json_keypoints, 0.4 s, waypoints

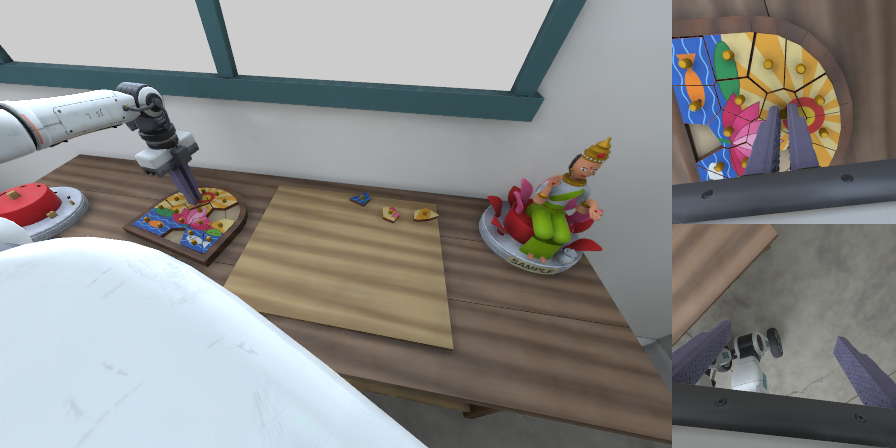R 321 -366 184, 0 0 -100, -42 -91 0, 128. L 331 671 42, 0 0 -100, 95 30 0, 10. Base. Head 36 47. Camera 135 46 496, 55 40 -73, 58 -81 0
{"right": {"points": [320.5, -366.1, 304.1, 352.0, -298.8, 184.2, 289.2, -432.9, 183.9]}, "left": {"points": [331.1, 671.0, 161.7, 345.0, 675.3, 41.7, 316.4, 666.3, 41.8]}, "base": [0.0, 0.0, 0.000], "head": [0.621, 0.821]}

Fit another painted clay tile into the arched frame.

{"left": {"points": [331.1, 670.9, 158.1, 351.9, 677.2, 38.1, 309.9, 664.1, 38.2]}, "head": [0.619, 0.821]}
